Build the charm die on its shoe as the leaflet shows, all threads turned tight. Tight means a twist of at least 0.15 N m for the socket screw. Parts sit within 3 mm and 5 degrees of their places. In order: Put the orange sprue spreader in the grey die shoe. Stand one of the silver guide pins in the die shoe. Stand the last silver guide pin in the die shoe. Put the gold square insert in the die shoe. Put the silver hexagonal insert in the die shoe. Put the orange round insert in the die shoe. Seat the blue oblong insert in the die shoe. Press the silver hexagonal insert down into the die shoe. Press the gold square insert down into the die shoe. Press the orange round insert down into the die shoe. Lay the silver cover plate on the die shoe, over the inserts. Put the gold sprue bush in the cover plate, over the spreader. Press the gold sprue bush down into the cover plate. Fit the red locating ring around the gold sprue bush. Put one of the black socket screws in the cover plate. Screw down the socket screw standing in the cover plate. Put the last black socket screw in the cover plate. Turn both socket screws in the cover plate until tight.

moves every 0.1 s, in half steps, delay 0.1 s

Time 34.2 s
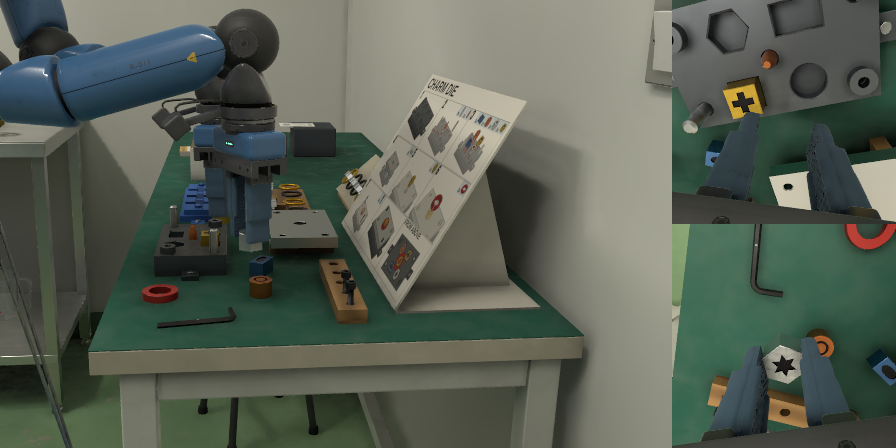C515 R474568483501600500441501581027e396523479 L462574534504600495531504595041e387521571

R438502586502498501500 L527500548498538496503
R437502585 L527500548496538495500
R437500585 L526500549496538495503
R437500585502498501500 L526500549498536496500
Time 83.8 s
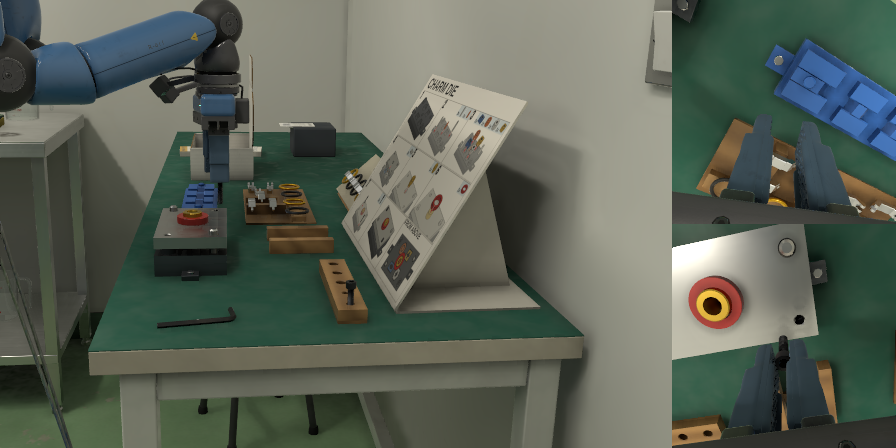C515 R456565547501600499487501599011e395521498 L450570586500600500454500589021e371526585

hold
hold
hold
hold
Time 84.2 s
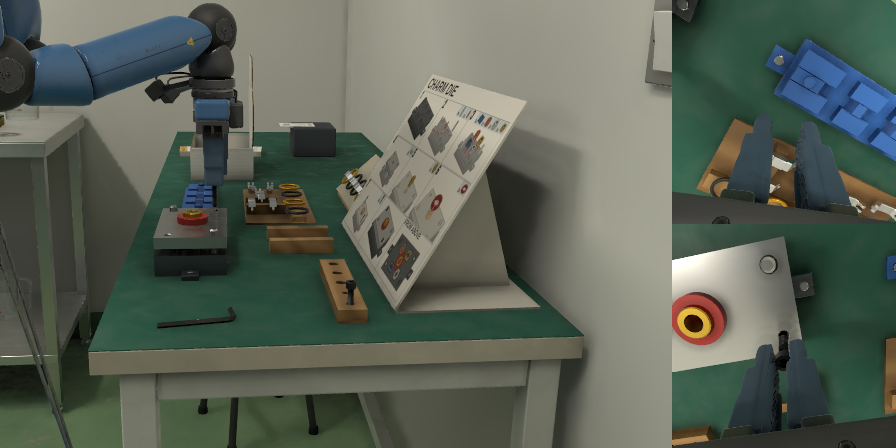C515 R455566549500600500487500599011e394521498 L450570586500600501454500589021e371526585

hold
R500504500
R500510500
R500512500
R500512500
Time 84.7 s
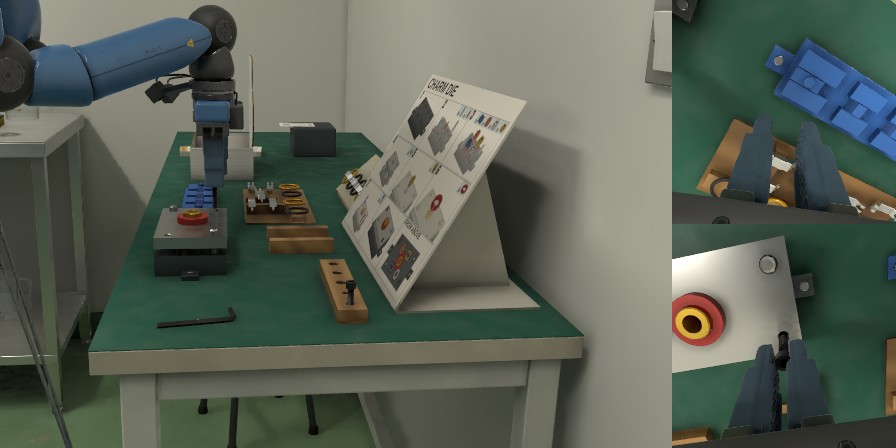C515 R455567549500600500487500599011e394521498 L450570586500600500454500589021e371526585

R500520500
R500528500
R498532499
R500528500
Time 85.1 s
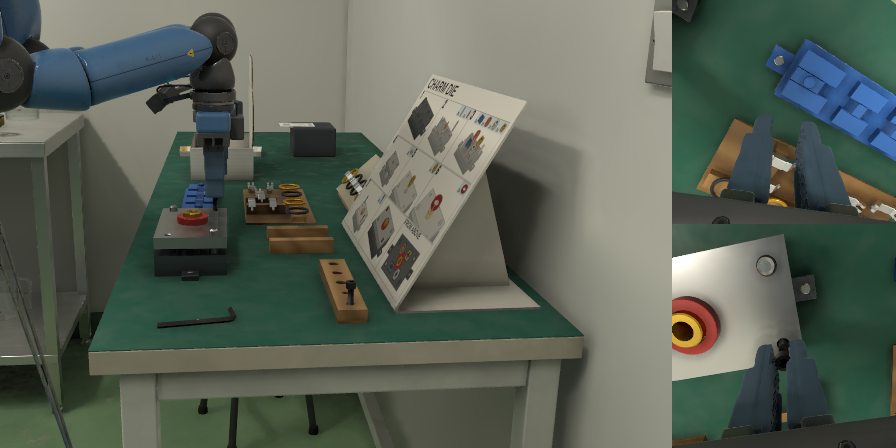C515 R455572549500600500487500599011e394521498 L450570586500600500454500589021e371526585

R500516500
R500504500
hold
hold
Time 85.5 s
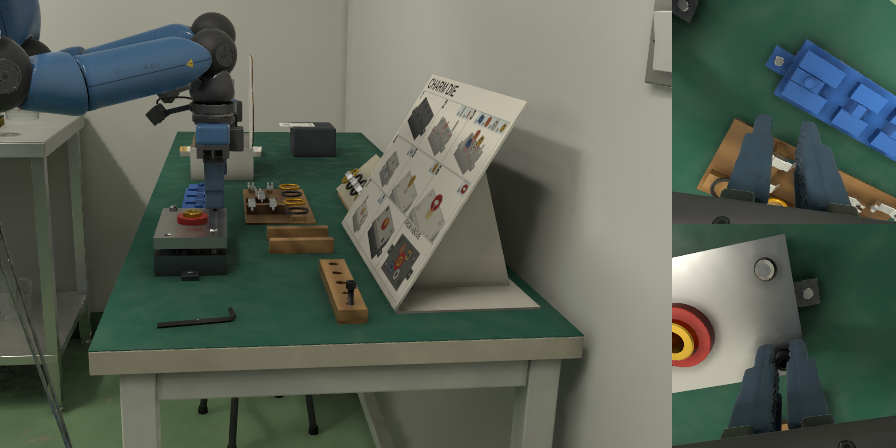C515 R455575549500600500487500599011e394521498 L450570586500600501454500589021e371526585

R500504500500500500510
R500504500500500500508
hold
hold
hold
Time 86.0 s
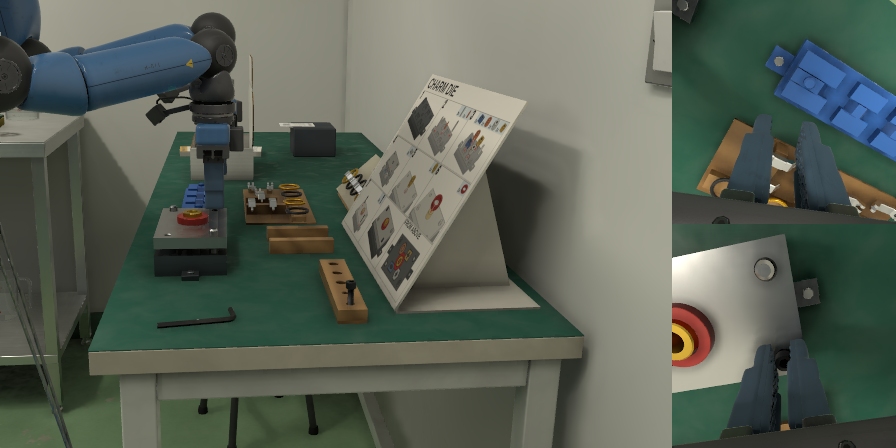C515 R455576549500600500487500599019e394522498 L450570586500600501454500589021e371526585

hold
R501486498500496500500
R502466497500488500500
R513460480500480500500 L501500486
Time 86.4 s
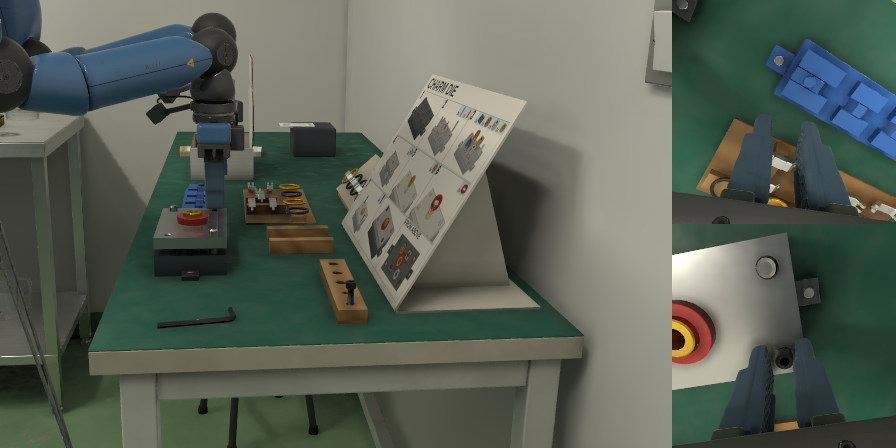C515 R455574549500600500485500599019e394522498 L450570586500600500454500589021e371526585

R533470452500474500500 L506500462
R548484429500470500500 L509500434
R557494417500468500500 L512500407
R559500414500468500503 L514500394
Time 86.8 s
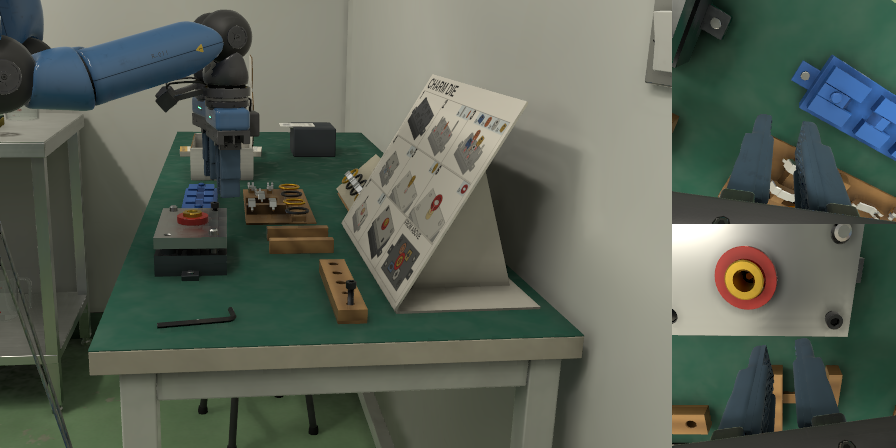C515 R463568537500600500465500594019e396521495 L451570576500600501454499589021e373526584

R559500414500468500500 L515498389498500499500
R558498416498470499500 L513500402
R558498419498470499500 L510500423
R558498419498468499500 L506500452
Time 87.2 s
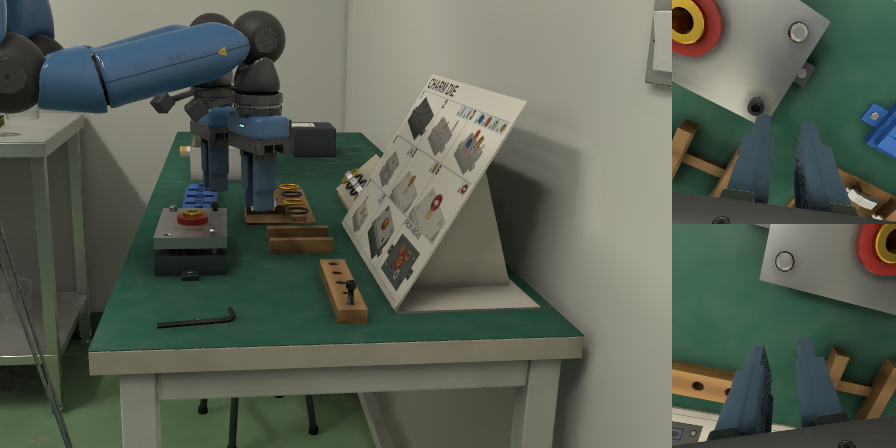C515 R476568519500600500444500583022e401521491 L454570553500600501454499589021e378524578

R558500416498468499500 L503498480
R558498416498468499500
R558498416500468500500
R558500416500468500503 L499500502
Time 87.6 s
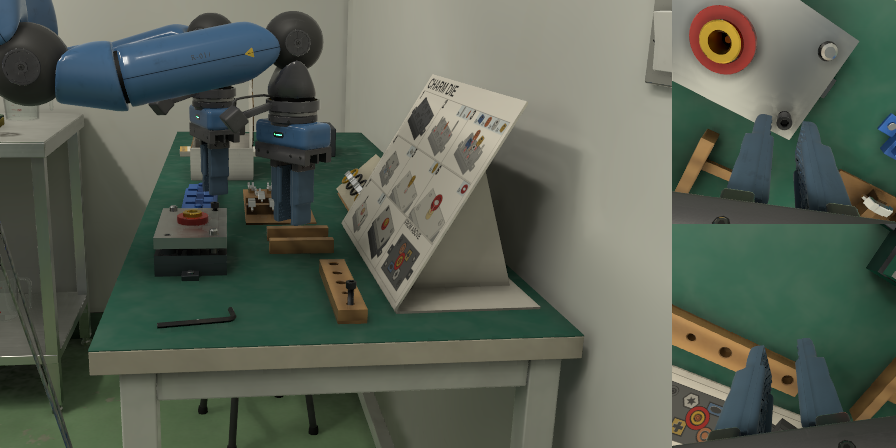C515 R488568502500600500428500569022e409518486 L455570549500600500454500589021e381523576

R558500416498468499500
R557500417498468499500
R555504419498468499500
R545514436498476499500
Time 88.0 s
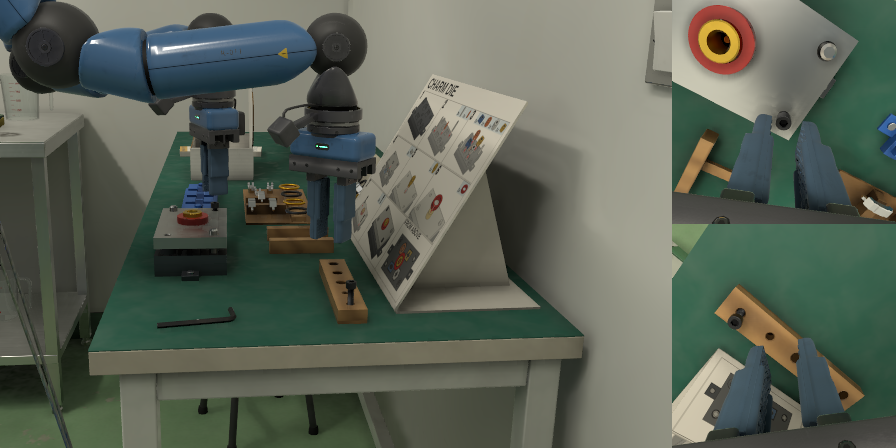C515 R502569482500600500411500546025e421512480 L455570549500600500454500589021e381524576

R525530464500488500500
R510532487
hold
R500500500500500497500
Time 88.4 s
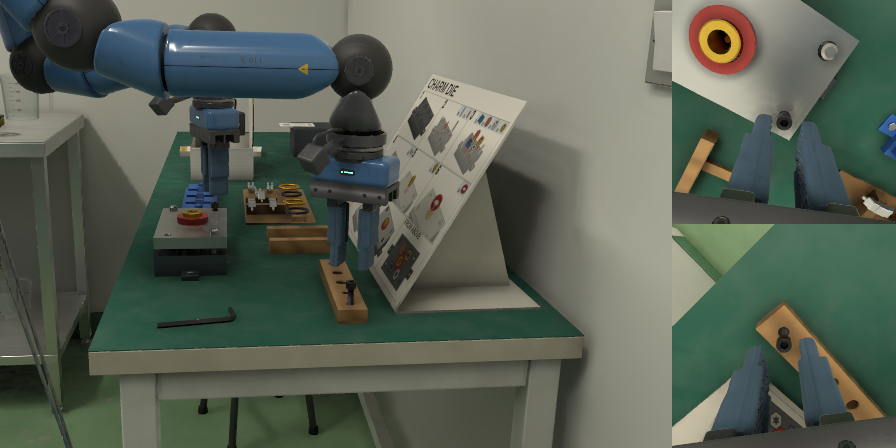C515 R507575474499600501408499539025e428506476 L455570549500600500454500589021e381524576

hold
hold
R500516500 L498514499
R498532499 L500530497
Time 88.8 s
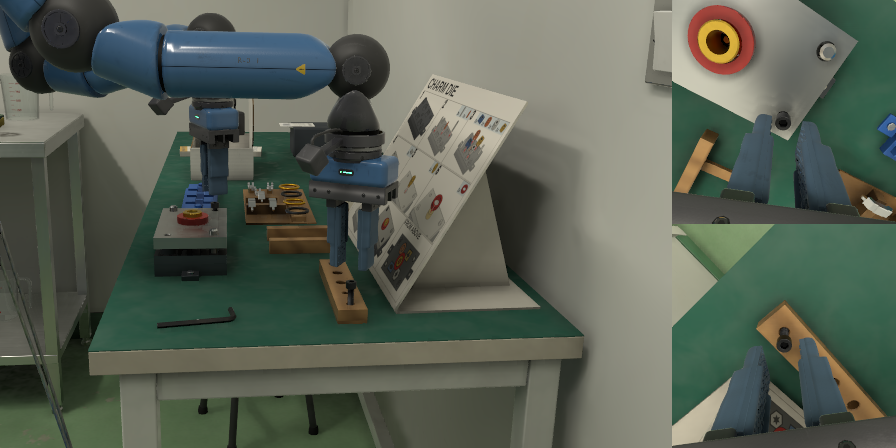C515 R507574474501600500408500539025e427507476 L455570549500600500454500589021e381524576

R497530500 L500530500
R499522502 L500522500
R500512500
hold
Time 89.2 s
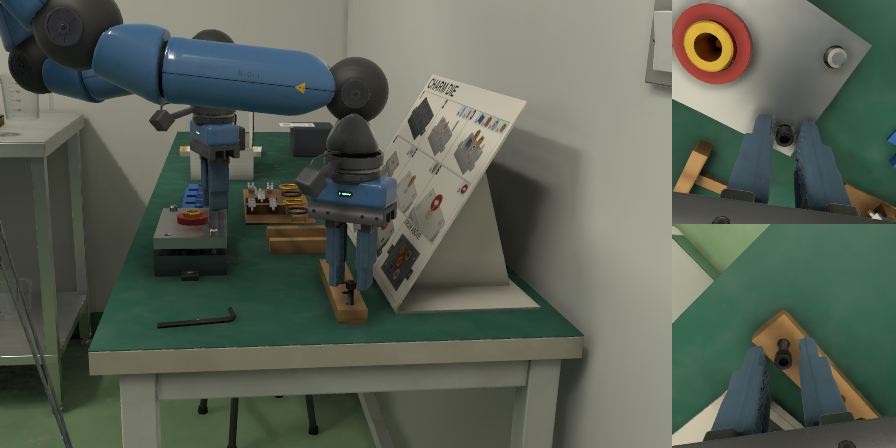C515 R507581474500600500408500539025e428506476 L455576549500600500454500589021e380524577

L500500500
R499498502500500500475 L500500500500500500479
hold
R500500500
hold
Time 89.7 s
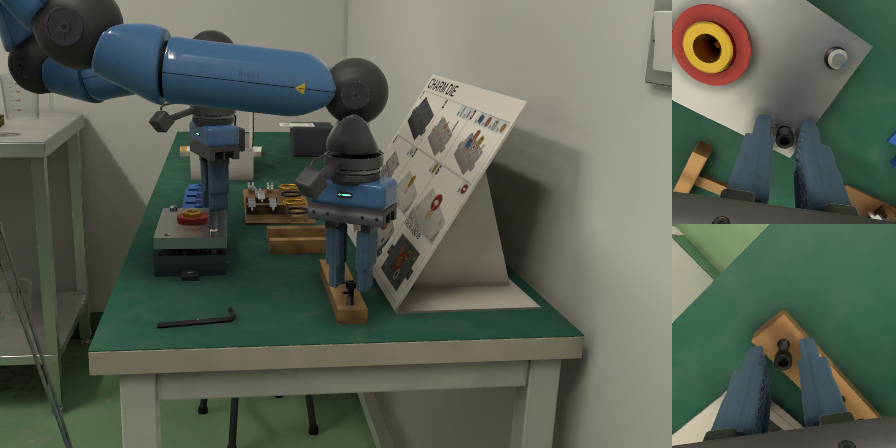C515 R507581474501600500408500539025e428506476 L455576549500600500454500589020e380524577

hold
hold
R500496500500498500500
R500476500500492500500
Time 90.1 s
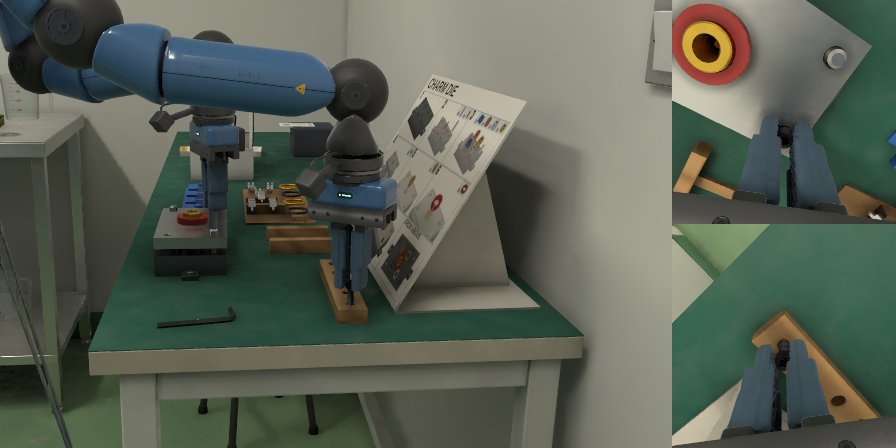C515 R507581474501600500408500539011e428506476 L455576549500600500454500589012e380524577

R497454500500484500500
R488436506500476500500
R476428515499468502500
R454446528499464502500
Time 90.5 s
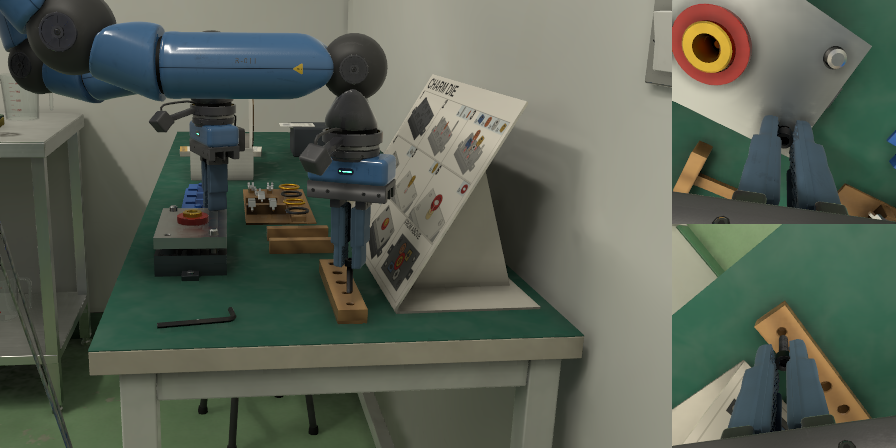C515 R506574474501600500405501531011e426508476 L455576549500600500454500589012e380524577

R435468541500464500500
R419488549500464500500
R412498554499464502500
R409502555500466503500
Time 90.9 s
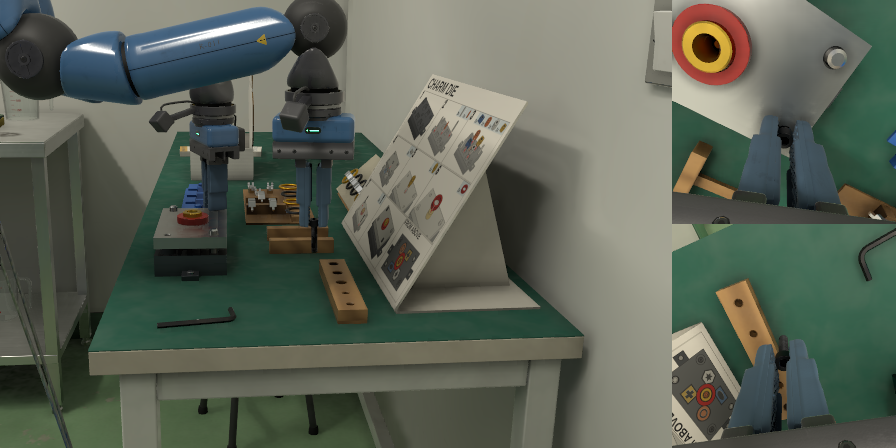C515 R495563481501600500400501504011e413516480 L455576549500600500454500589012e380524577

R409502555502466501500
R408502556502464501500
R410502558499464502500
R411502556499466502500
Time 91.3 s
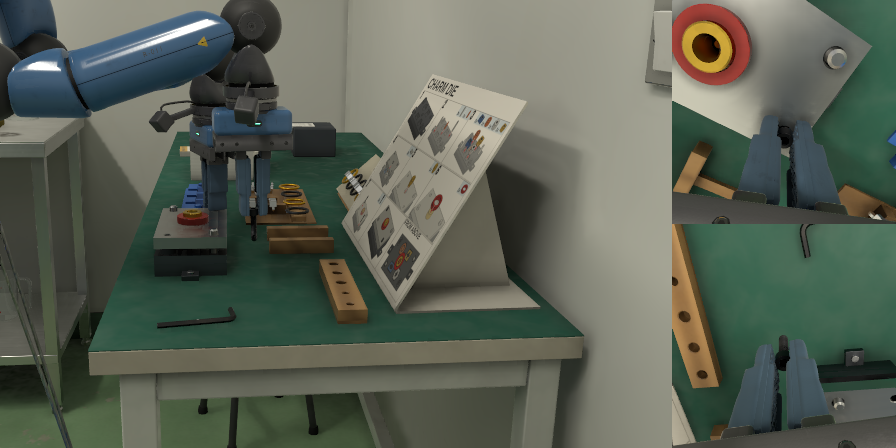C515 R473564495501600500403501475011e396523482 L455576549500600500454500589012e380524577

R409502555502466501500
R411500553502466501500
R416502552502468501500
R439512539502476501500
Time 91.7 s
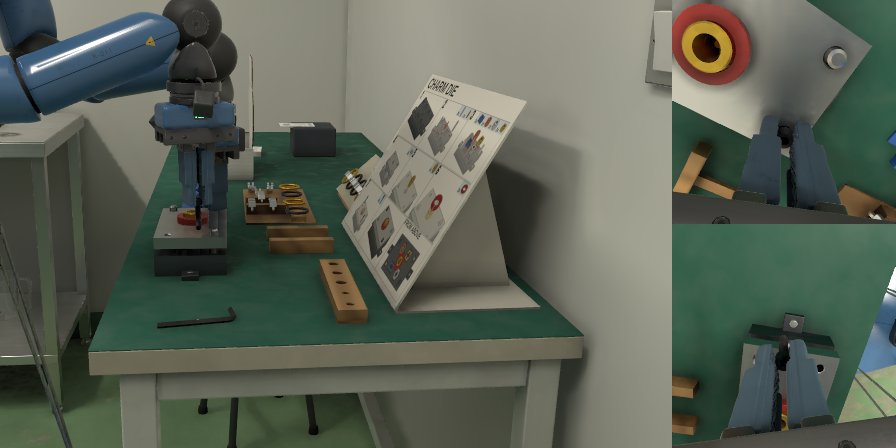C515 R453564507501600500413501450011e380526481 L455576549500600500454500589012e380524577

R462518524500484500500
R482514511
hold
hold
